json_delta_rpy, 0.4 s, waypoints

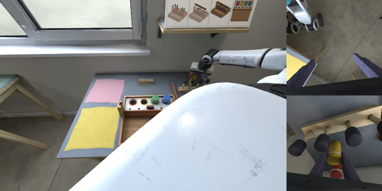R 297 -744 58, 19 -38 -91, 90 44 0, 43. L 341 371 262, 0 0 -100, 0 100 0, 128. Base. Head -42 50. Camera 127 -51 551, 48 -43 -77, -67 -74 0

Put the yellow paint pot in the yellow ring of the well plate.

{"right": {"position": {"x": 2.0, "y": 2.3, "z": 15.0}, "rotation": {"roll": 0.0, "pitch": 0.0, "yaw": 0.1}, "grip": 0.28}, "base": {"forward": 0.1, "left": 0.1, "turn_left": 0.0}}
